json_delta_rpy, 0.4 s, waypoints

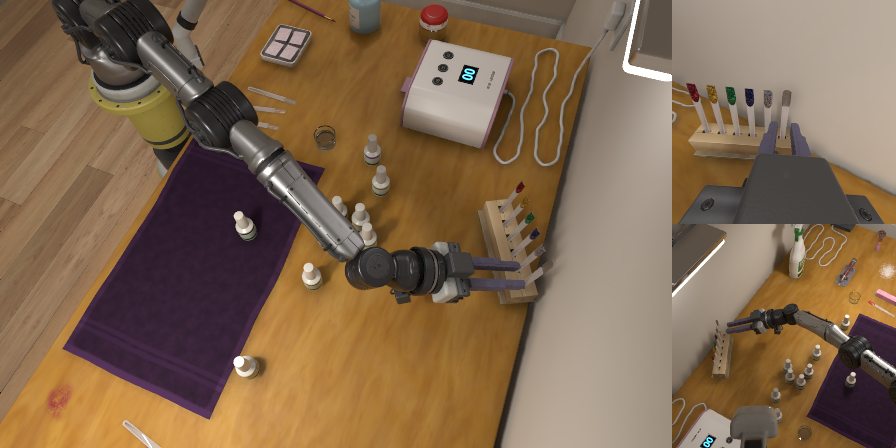R 646 464 93, 28 88 -38, 95 -30 0, 18. Camera 783 168 775, -43 11 -89, 38 92 -7

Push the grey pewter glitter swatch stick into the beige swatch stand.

{"arm": {"position": {"x": -16.1, "y": -52.8, "z": 40.0}, "rotation": {"roll": 0.0, "pitch": 0.1, "yaw": 0.1}, "grip": 0.98}}
